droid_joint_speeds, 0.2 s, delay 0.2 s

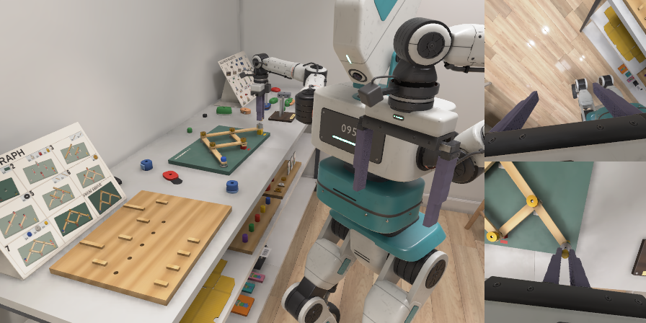R joints 85 141 -83 62 -89 95 -21, -140 -748 882, 0 0 -100, -85 -53 0, 16. L joints -9 138 37 104 -38 94 -143, 349 268 1107, 0 0 -100, 0 -100 0, 128. Torso joints 268. Base. Camera 867 576 1442, -51 -75 -43, -82 57 -2

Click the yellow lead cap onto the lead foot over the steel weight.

[0.02, -0.01, -0.03, -0.02, -0.01, -0.03, -0.01, 1.00, 0.00, 0.00, 0.00, 0.00, 0.00, 0.00, 0.00, 0.00, 0.000, 0.000, 0.000, 0.00]
